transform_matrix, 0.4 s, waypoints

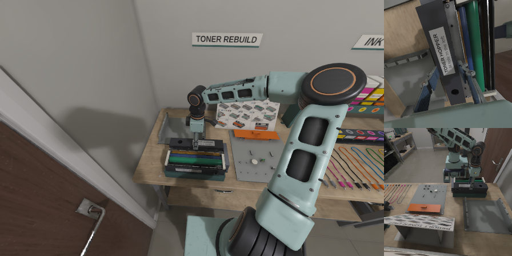R 446 156 1015, 0 1 -100, -100 -1 0, 55. Base. Camera 2 142 1559, 71 6 -70, 8 -100 0
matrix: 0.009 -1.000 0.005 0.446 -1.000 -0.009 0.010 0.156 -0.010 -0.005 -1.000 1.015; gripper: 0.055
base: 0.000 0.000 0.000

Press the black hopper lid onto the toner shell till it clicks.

matrix: 0.010 -1.000 0.002 0.445 -1.000 -0.010 0.005 0.155 -0.005 -0.002 -1.000 1.013; gripper: 0.046
